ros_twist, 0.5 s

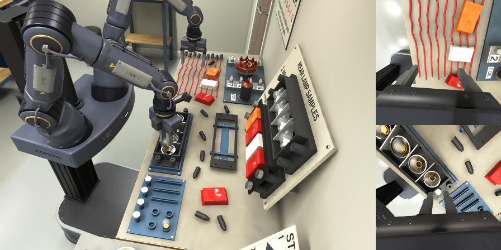R 421 -88 120, 0 0 -100, 88 -48 0, 24. L 351 437 129, 0 -1 -100, 100 5 0, 92. Base. Camera 681 -679 773, -22 71 -67, 95 31 2

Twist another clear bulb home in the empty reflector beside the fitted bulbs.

right_twist: {linear: {x: -0.031, y: 0.160, z: -0.034}, angular: {x: -0.01, y: -0.01, z: 0.57}}
right_gripper: {position: 0.019}
left_twist: {linear: {x: 0.000, y: 0.001, z: 0.000}, angular: {x: 0.00, y: 0.00, z: 0.00}}
left_gripper: {position: 0.092}
cmd_vel: {linear: {x: 0.000, y: 0.000}, angular: {z: 0.000}}
